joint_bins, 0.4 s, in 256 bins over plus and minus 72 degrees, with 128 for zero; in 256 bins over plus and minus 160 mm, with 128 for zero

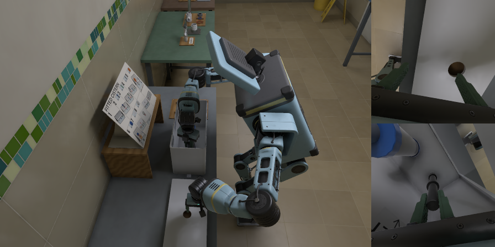R joints 116 -1 -96 88 87 -84 21, 437 88 169, 0 1 -100, -92 38 1, 21. L joints 120 82 -119 120 -106 64 -50, 369 420 72, 1 -1 -100, 100 -1 1, 98. Torso joints 371. Base. Camera 338 1028 1264, 8 -71 -70, -100 -8 -4

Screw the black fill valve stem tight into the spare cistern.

128 128 128 127 128 128 208 0 128 128 128 128 128 128 128 226 128 128 128 128
